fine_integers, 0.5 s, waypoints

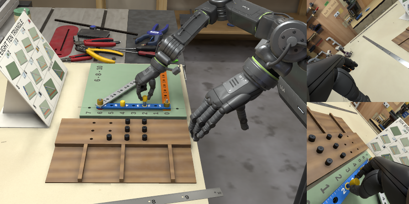R 506 -307 71, 0 0 -100, 99 12 0, 6, tips 13 26 105, 13 52 105, 6 38 53, -8 36 47, -18 35 42. L 471 319 393, 0 0 -100, -100 0 0, 81, tips 13 10 103, 18 -89 104, 3 -90 105, -11 -90 102, -24 -88 86. Base. Camera 710 879 829, -16 -82 -54, -98 17 3
50552,-30731,7144,-20831,-23476,14,569,1314,2639,10453,1338,5165,10542,580,3769,5260,-823,3575,4683,-1844,3495,4247,47116,31874,39335,22200,-22193,-10,8060,1263,1037,10329,1774,-8906,10425,335,-8955,10524,-1055,-9011,10210,-2367,-8788,8574,0,0,0

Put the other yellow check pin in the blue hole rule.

50547,-30727,5707,-20840,-23474,1,0,1456,3843,10116,1507,3984,10150,577,3718,5325,-833,3545,4699,-1817,3498,4243,47119,31858,39337,22205,-22198,3,8060,1263,1037,10329,1774,-8906,10425,335,-8955,10524,-1055,-9011,10210,-2367,-8788,8574,16,-12,-2
